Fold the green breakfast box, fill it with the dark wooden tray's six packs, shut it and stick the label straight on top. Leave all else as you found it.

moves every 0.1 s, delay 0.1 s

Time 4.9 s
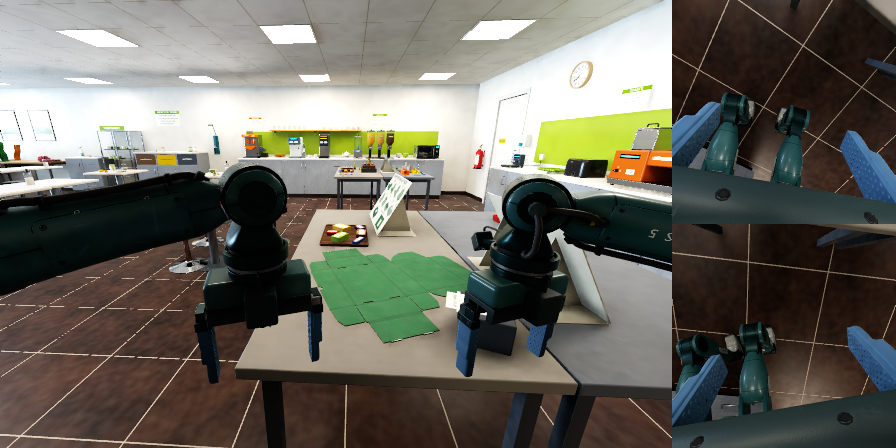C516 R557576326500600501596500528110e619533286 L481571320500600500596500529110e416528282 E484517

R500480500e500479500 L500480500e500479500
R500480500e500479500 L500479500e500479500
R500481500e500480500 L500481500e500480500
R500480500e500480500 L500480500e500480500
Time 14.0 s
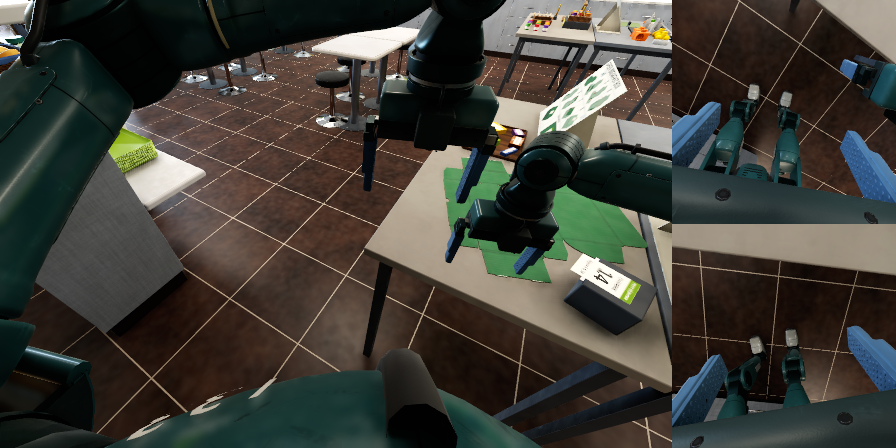C545 R568606323500600500598500479110e620544268 L528561320500600500598500480110e453519318 E512545

hold
B500501499
B501503498
B502504496
B502505495
B503506493
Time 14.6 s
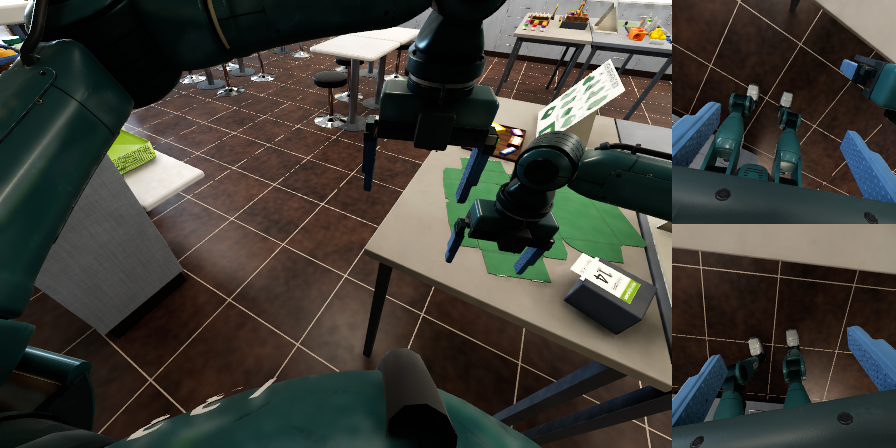C545 R568606323500600500598500479110e620544268 L528561320500600500598500480110e453519317 E512545

B503508492
B504510491
B505511490
B505512488
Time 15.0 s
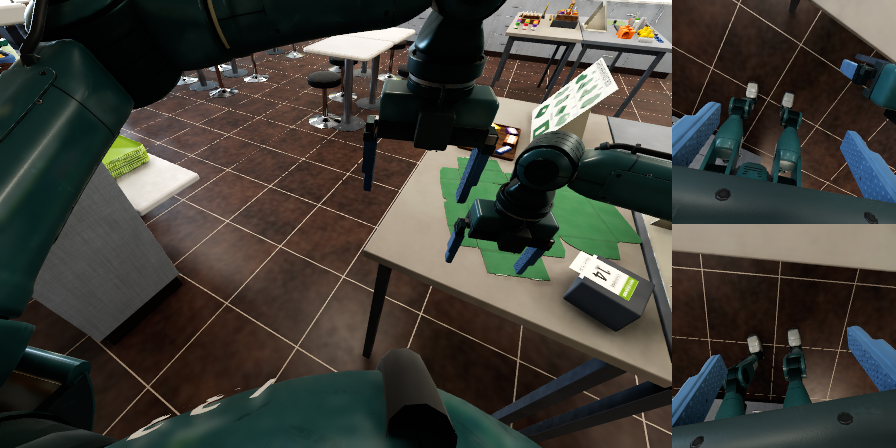C545 R568606323500600501598500479110e620544268 L528561320500600500598500480110e453519318 E512545

B505513487
B506514486
B507516485
B507517483
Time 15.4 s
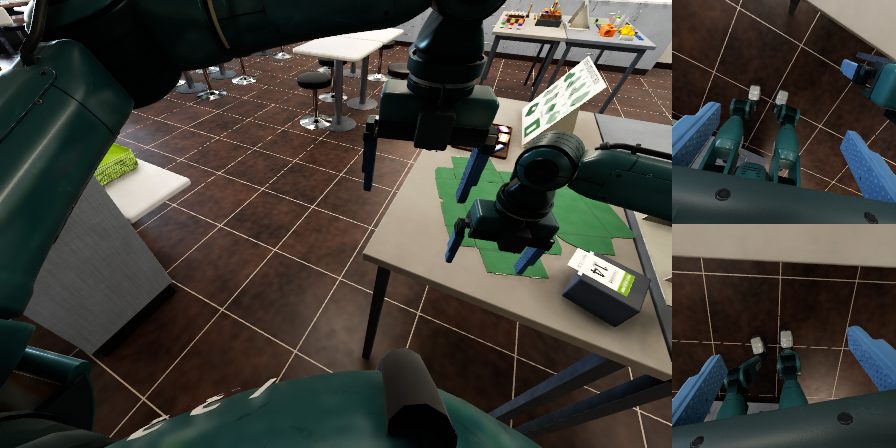C545 R568606323500600501598500479110e620544268 L528561320500600500598500480110e453519318 E512545

B508518482
B508519481
B509521480
B509522479
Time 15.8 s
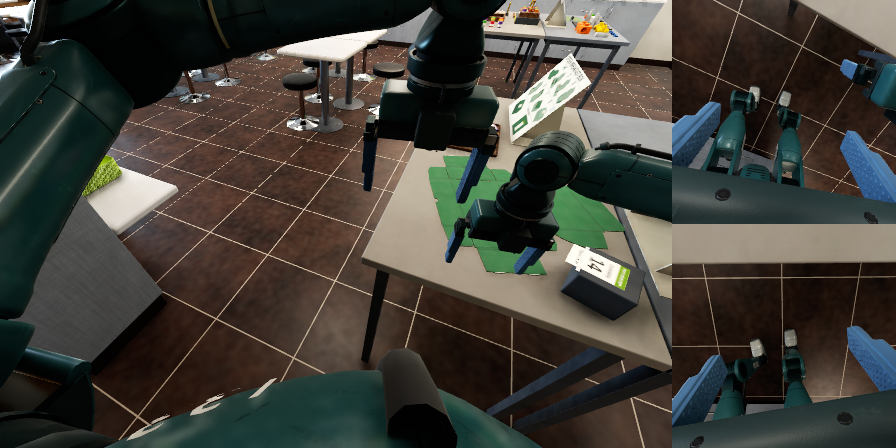C545 R568606323500600501598500479110e620544268 L528561320500600500598500480110e453519318 E512545

B510523478
B510524476
B511525475
B511526474
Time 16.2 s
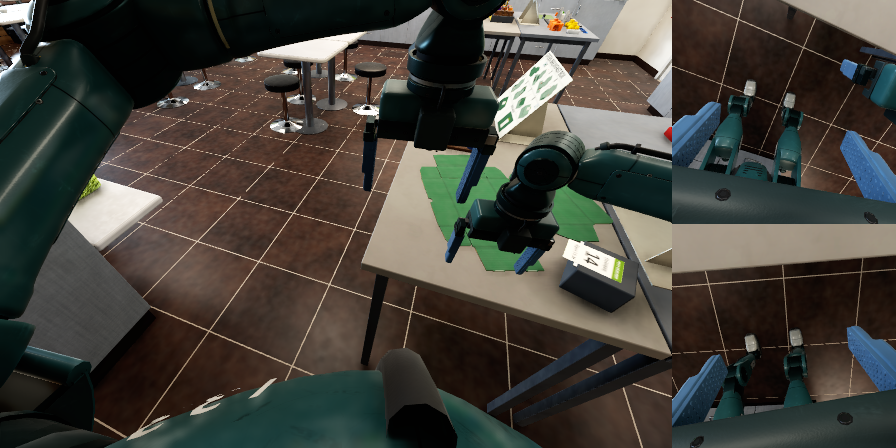C545 R568606323500600501598500479110e620544268 L528561320500600500598500480110e453519318 E512545

B512527473
B512528472
B513529472
B513530471
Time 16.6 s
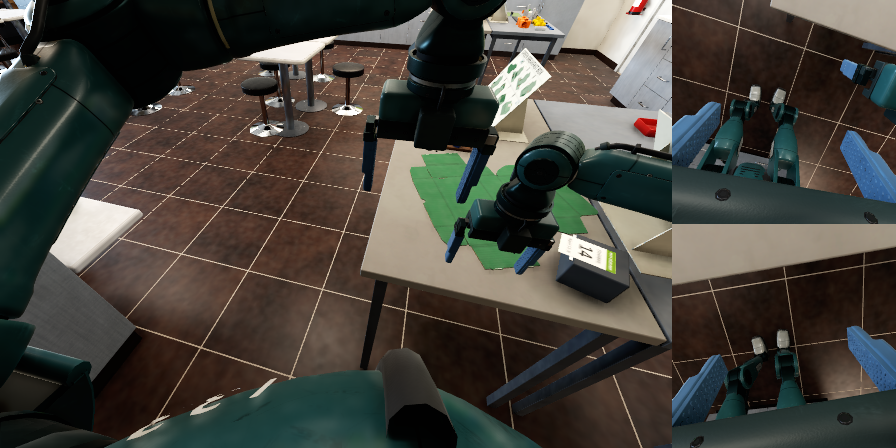C545 R568606323500600501598500479110e620544268 L528561320500600500598500480110e453519318 E512545

B514531470
B514531469
B514532468
B515534467
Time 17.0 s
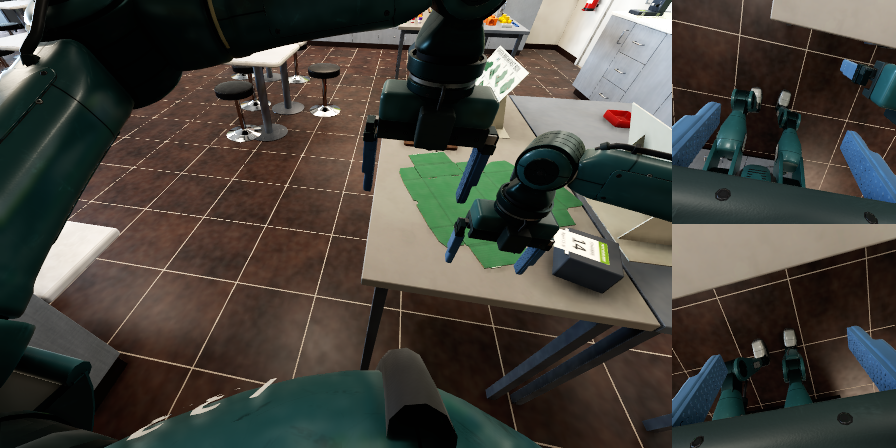C545 R568606323500600501598500479110e620544268 L528561320500600500598501480110e453519318 E512545

B515534466
B515535465
B516535465
B516536465
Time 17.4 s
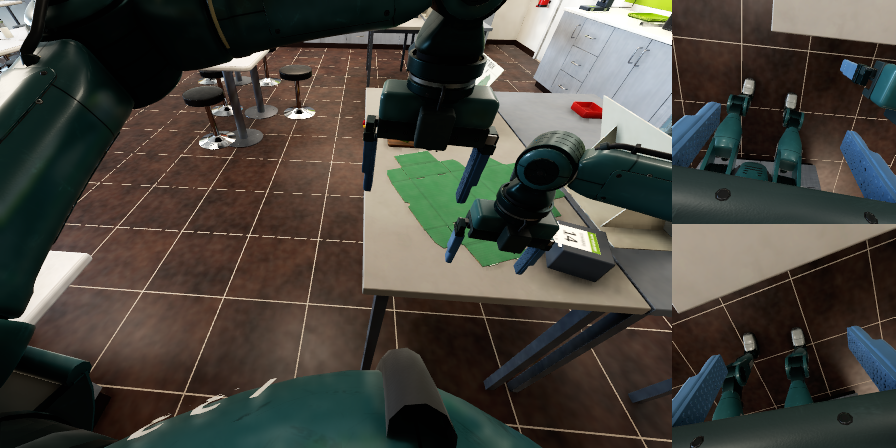C545 R568606323500600501598500479110e620544268 L528561320500600500598500480110e453519318 E512545

B516537464
B517538463
B517538462
B517538462
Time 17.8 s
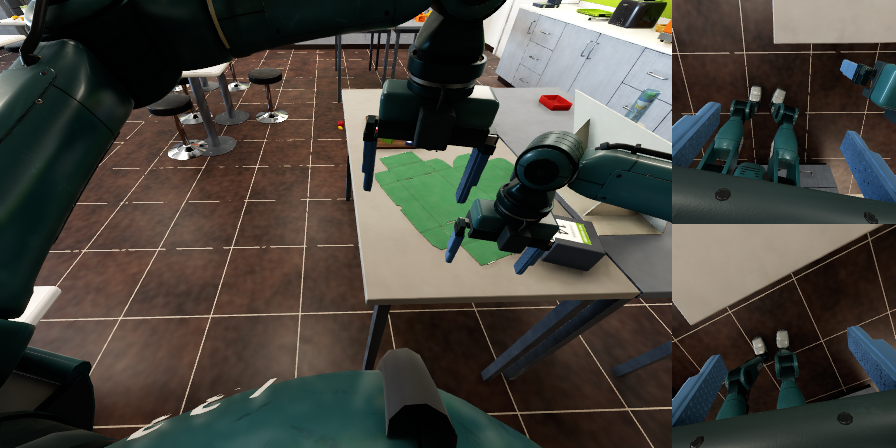C545 R568606323500600501598500479110e620544268 L528561320500600500598500480110e453519318 E512545

B517538462
B518539461
B518539461
B518540461
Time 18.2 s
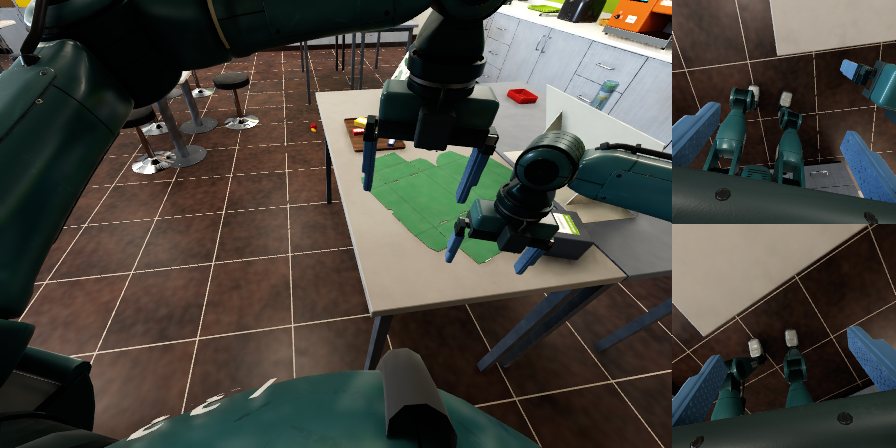C545 R568606323500600501598500479110e620544268 L528561320500600500598500480110e453519318 E512545

B518540461
B518540460
B518540460
B518540460
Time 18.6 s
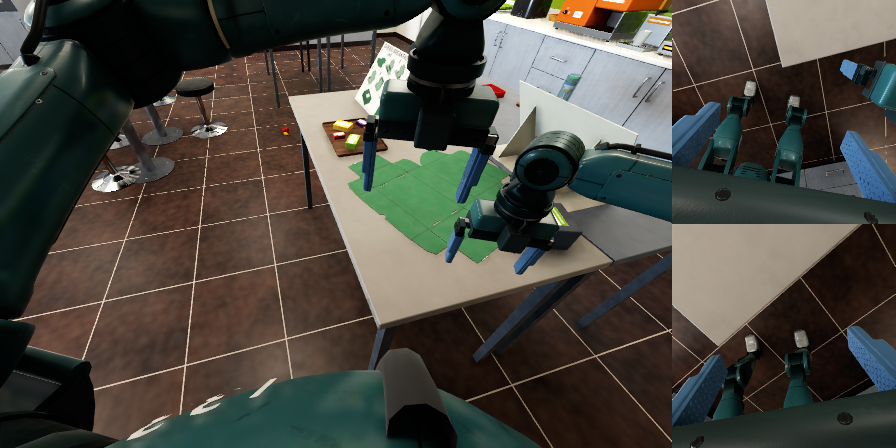C545 R568606323500600501598500479110e620544268 L528561320500600500598500480110e453519318 E512545

B518540460
B518541460
B518541460
B518540460
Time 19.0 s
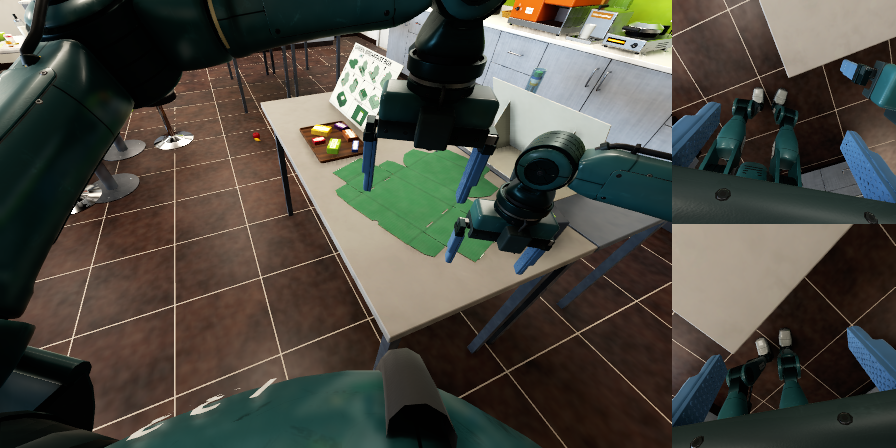C545 R568606323500600501598500479110e620544268 L528561320500600500598500480110e453519318 E512545

B518540460
B518540461
B518540461
B517540461
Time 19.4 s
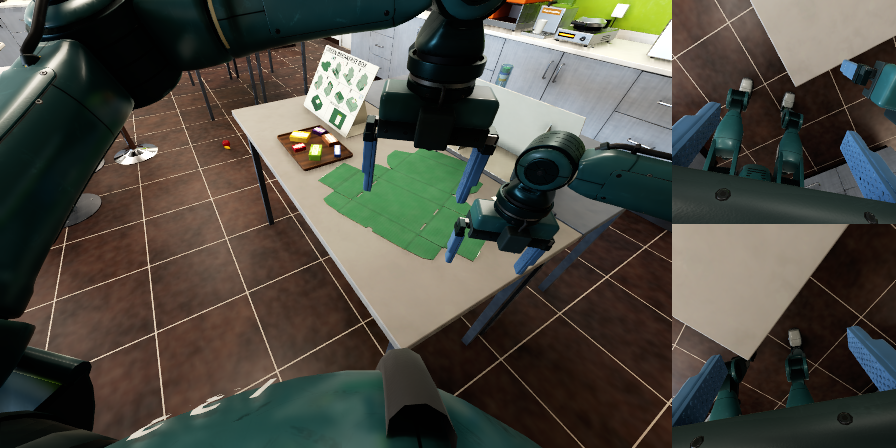C545 R568606323500600501598500479110e620544268 L528561320500600500598500480110e453519318 E512545

B517539461
B517538461
B518538462
B517538463
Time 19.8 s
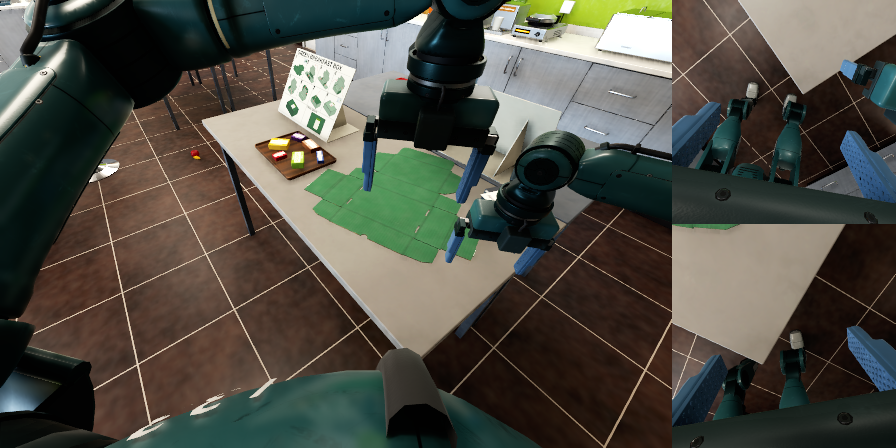C545 R568606323500600501598500479110e620544268 L528561320500600500598501480110e453519318 E512545

B517538463
B517538463
B516537463
B516536464
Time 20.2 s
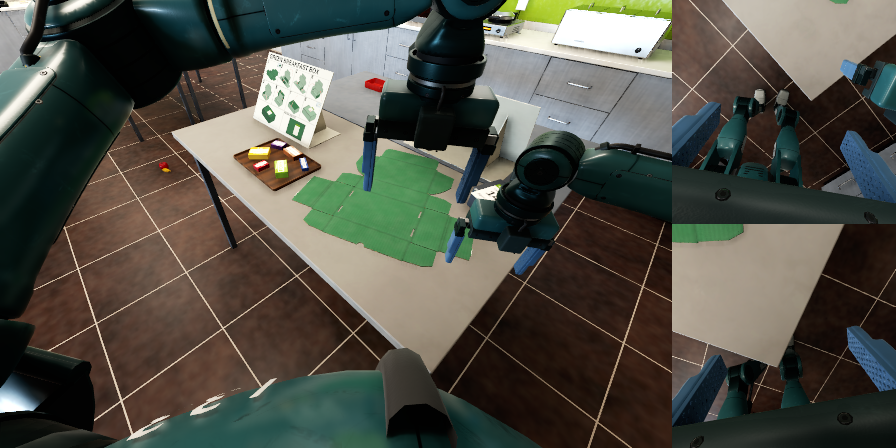C545 R568606323500600500598500479110e620544268 L528561320500600500598500480110e454519317 E512545

B516536465
B516535466
B515534466
B515533466
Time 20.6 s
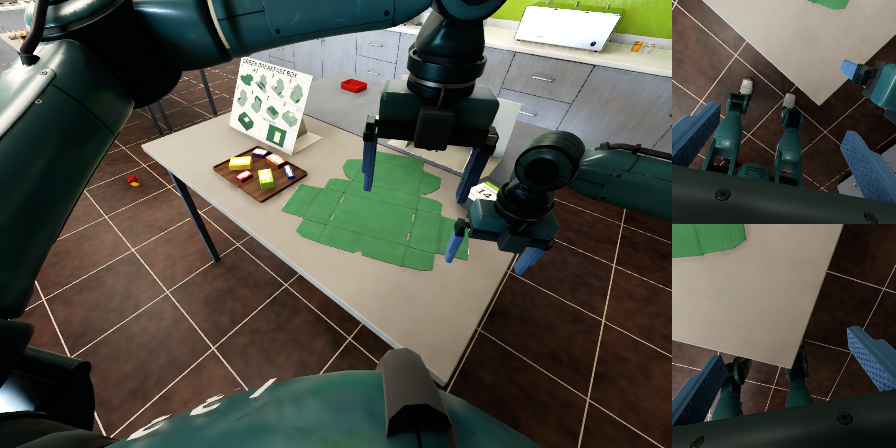C545 R568606323500600501598500479110e620544268 L528561320500600500598500480110e453519317 E512545

B514533468
B514532469
B513531470
B513530470
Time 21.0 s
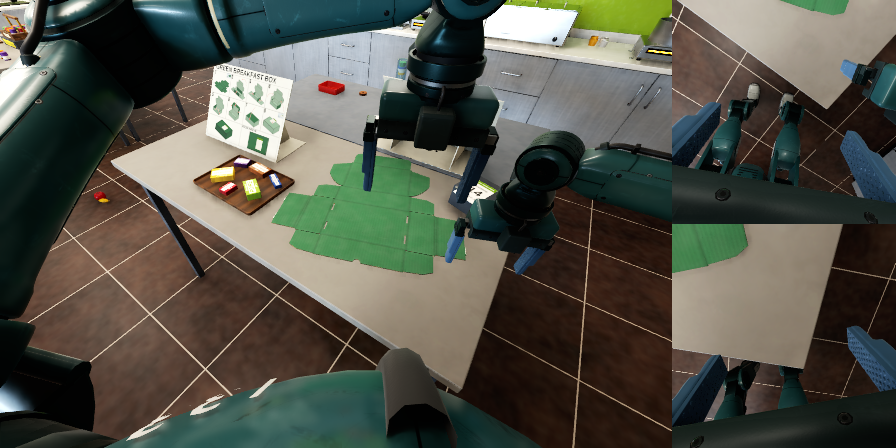C545 R568606323500600501598500479110e620544268 L528561320500600500598500480110e454519317 E512545

B513529471
B512528472
B512527473
B512526474
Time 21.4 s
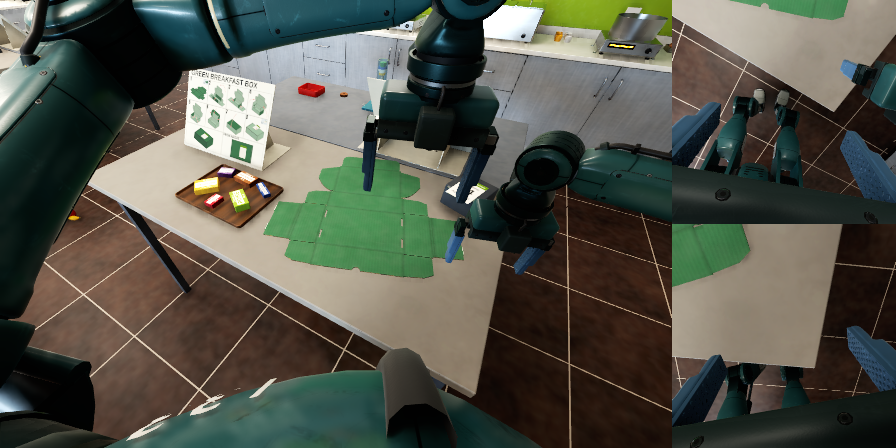C545 R568606323500600501598500479110e620544268 L528561320500600500598500480110e453519317 E512545

B511526475
B510524476
B510523478
B509522479
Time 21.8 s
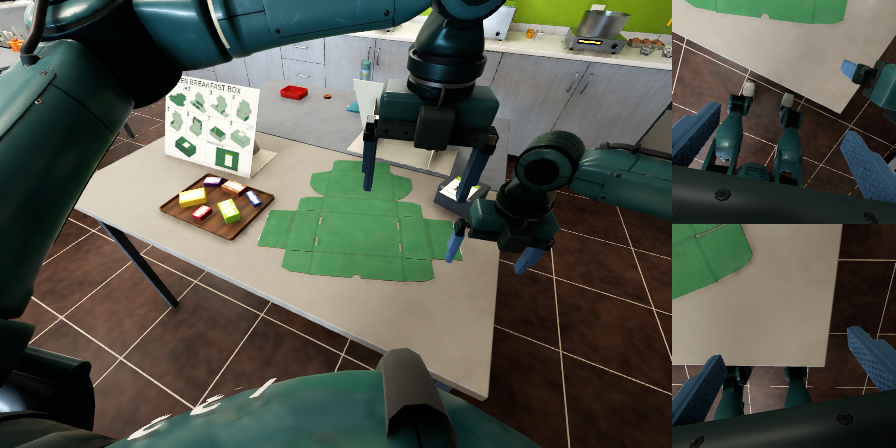C545 R568606323500600501598500479110e620544268 L528561320500600500598500480110e453519318 E512545

B509521479
B508519481
B508518482
B507517483
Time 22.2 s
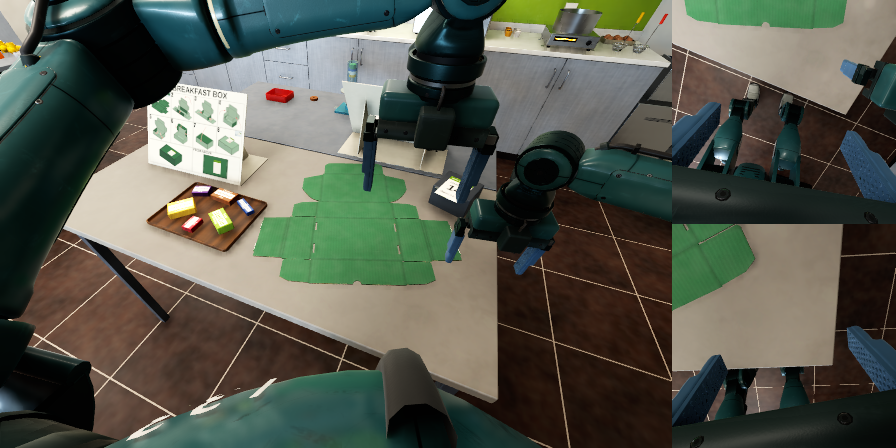C545 R568606323500600501598500479110e620544268 L528561320500600500598500480110e453519318 E512545

B507516484
B506515486
B506514487
B505512488
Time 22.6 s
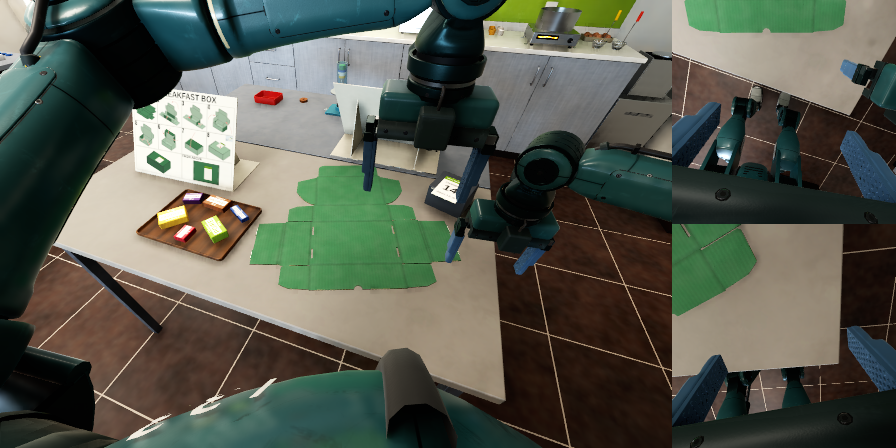C545 R568606323500600501598500479110e620544268 L528561320500600500598500480110e453519318 E512545

B504511489
B504510491
B504508492
B503506493
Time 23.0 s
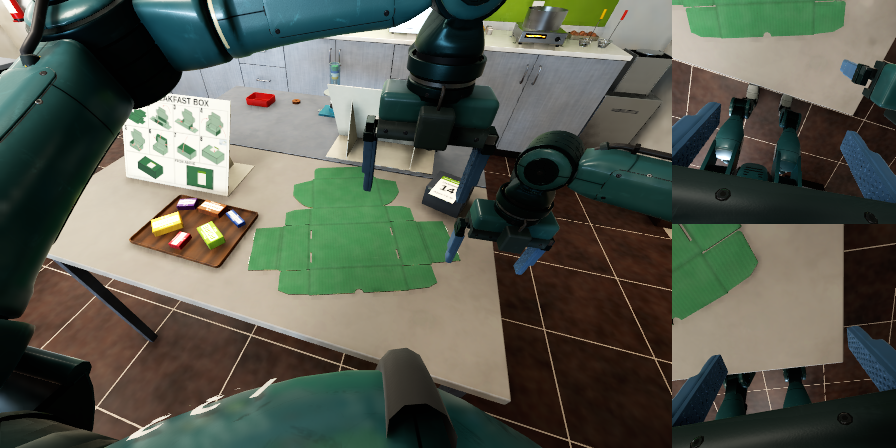C545 R568606323500600501598500479110e620544268 L528561320500600500598500480110e454519318 E512545

B502505495
B501504496
B501503497
hold
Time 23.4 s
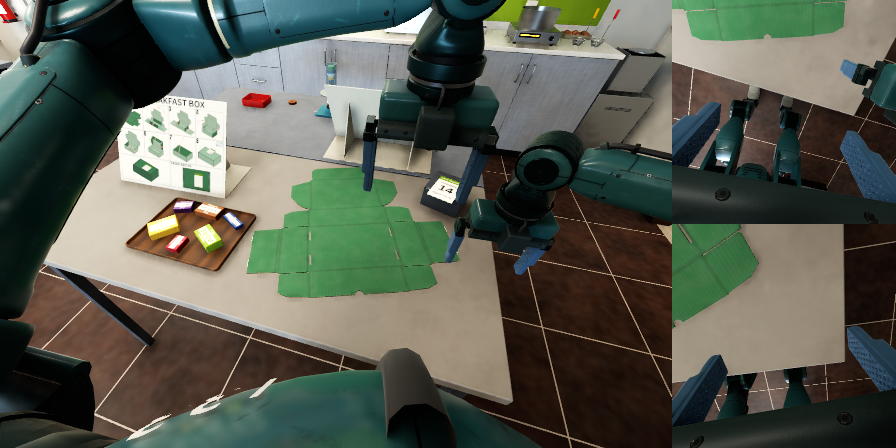C545 R568606323500600501598500479110e620544268 L528561320500600500598500480110e453519318 E512545

hold
hold
hold
hold
hold
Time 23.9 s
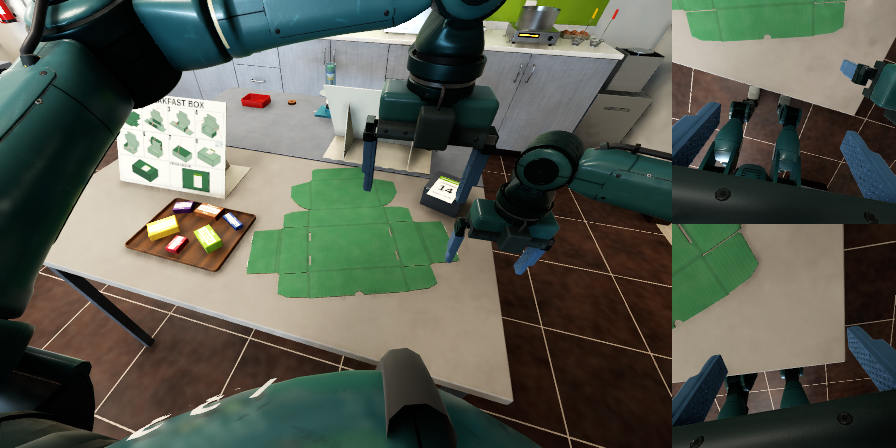C545 R568606323500600500598500479110e620544268 L528561320500600500598500480110e453519318 E512545

B503502500
B509508500
B519515500
B527522499
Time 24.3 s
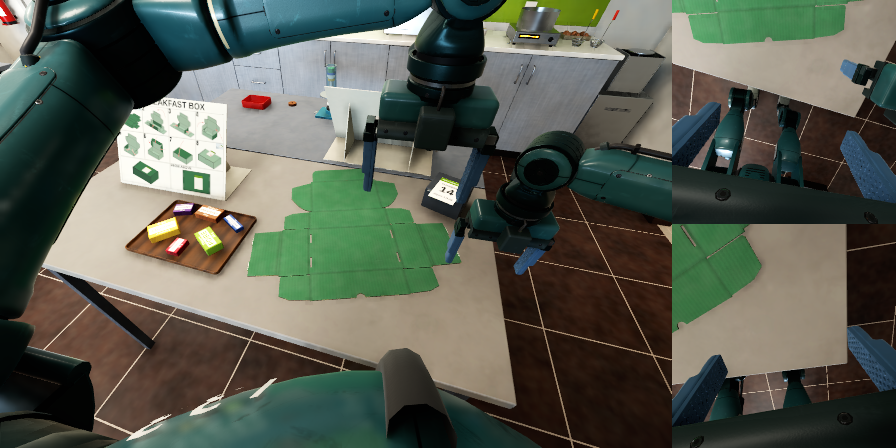C545 R568606323500600501598500479110e619544269 L528561320499600500598501480110e453519318 E512545

B534527499
B538531499
B540532499
B539531499
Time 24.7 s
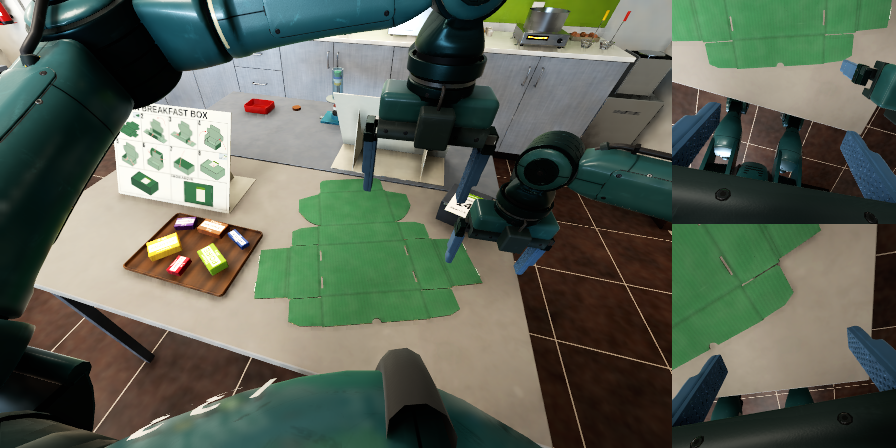C545 R568606323500600501598500479110e620544268 L528561320500600500598500480110e453519317 E512545

B537529500
B532525500
B524520499
B515513499
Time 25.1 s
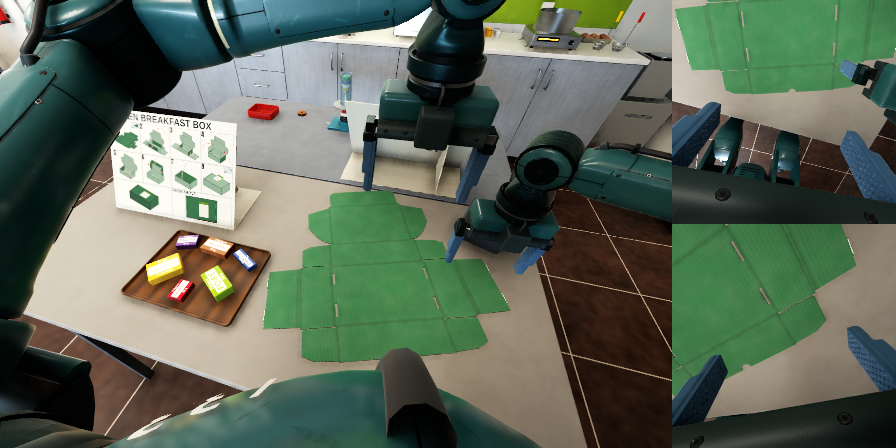C545 R568606323500600500598500479110e620544267 L528561319500600500598500480110e454519317 E512545

B506505500
hold
hold
hold
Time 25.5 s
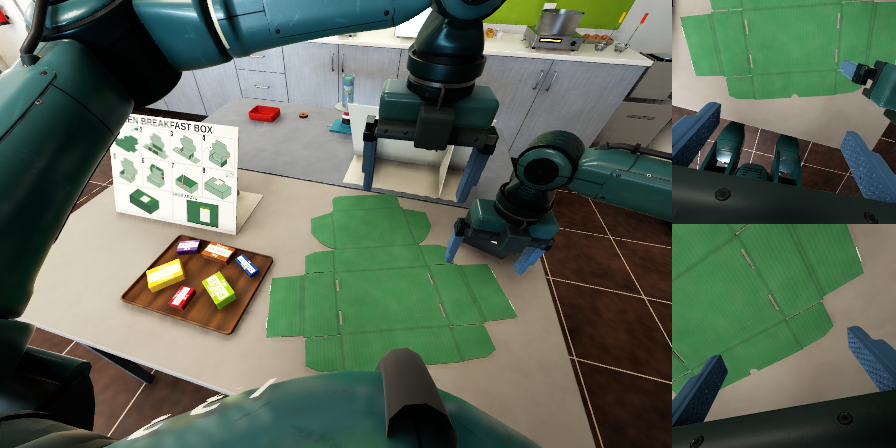C545 R568606323500600501598500479110e619544268 L528561320500600500598500480110e453519318 E512545

hold
R506523491500493502482 L487523496500497499494
R512546482500485503464 L475545490500495499487
R514556479500483504500 L470553488499494499500
